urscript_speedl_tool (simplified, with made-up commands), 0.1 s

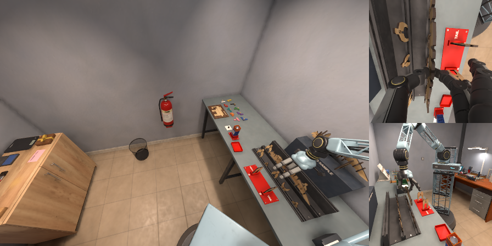R 702 803 355, -9 100 -2, -97 -10 -21, 0, tips 0 -12 175, 30 98 176, 0 10 178, -30 96 176. Base. Camera 979, 0 71 70, 100 0 0

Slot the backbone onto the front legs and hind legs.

speedl(in_tool([-0.039, 0.212, 0.024, 0.00, 0.00, 0.00]), a=5)
rq_move(255)
set_thumb([0.000, 0.000, 0.000])
set_index([0.000, -0.009, -0.006])
set_middle([0.000, 0.000, 0.000])
set_ring([0.000, 0.000, 0.000])
set_base([0.000, 0.000, 0.00])
